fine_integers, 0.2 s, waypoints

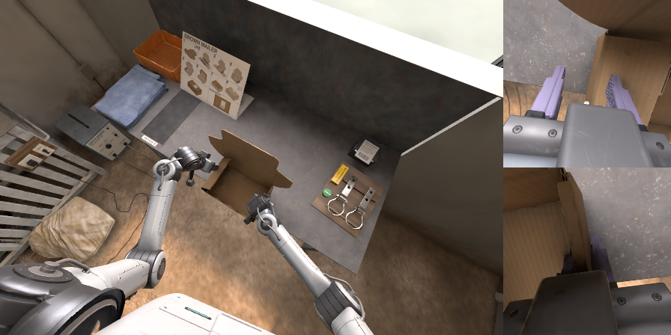R 403 22 824, 32 -7 -95, -20 -98 0, 13. L 461 305 928, 34 -6 -94, -19 -98 -1, 55. Base. Camera 213 19 1730, 34 12 -93, 34 -94 0
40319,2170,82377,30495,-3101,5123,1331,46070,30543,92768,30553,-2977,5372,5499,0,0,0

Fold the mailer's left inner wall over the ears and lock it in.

40050,2106,81841,30426,-3050,5370,417,45578,28363,90667,30441,-3080,5411,4599,-12,2,-1
